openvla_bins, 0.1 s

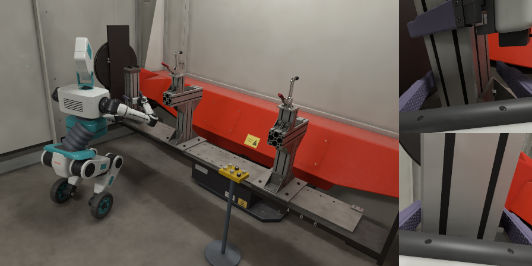R -612 -336 2669, -62 -36 69, 78 -20 60, 128. L -600 -228 2657, 23 -40 89, 97 16 -18, 128. Base. Camera 1043, 7 -91 -41

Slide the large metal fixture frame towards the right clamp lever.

129 128 129 128 128 128 255 129 128 129 128 129 128 255 128 128 128
